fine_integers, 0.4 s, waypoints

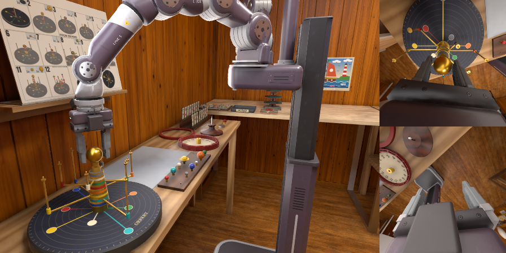R 177 -446 297, 0 0 -100, -47 -88 0, 94. L 408 563 196, 1 1 -100, -55 -83 -1, 51. Base. Camera -37 1040 426, 33 -91 -24, -94 -34 0
17723,-44571,29744,30466,-7658,-23,9400,40803,56298,19558,-30018,9007,-82,5061,0,0,0

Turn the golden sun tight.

17683,-44640,29727,30504,-7613,-25,9400,40836,56253,19557,-31105,-4264,-205,5060,-29,13,0
